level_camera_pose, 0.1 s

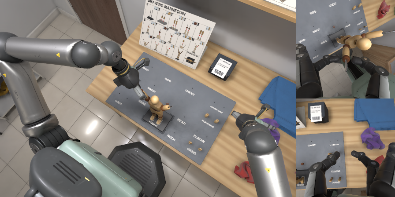R 347 785 168, 28 86 41, 82 0 -57, 28, tips 0 -24 145, 23 102 129, 0 22 146, -23 101 131. L -86 688 267, 32 93 -19, 40 -32 -86, 26, tips 0 23 129, 23 -100 132, 0 -21 131, -23 -101 131. Base. Camera 1049, -8 94 32, 100 9 0
R587696292528586541582500443028t500500500i500500500m500500500r500500500 L478672317532593481540468414026t500500500i500500500m500500500r500500500 B500500500

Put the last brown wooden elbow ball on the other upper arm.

Rr500502498 L478671317532593481540468414027i500497497r500498498
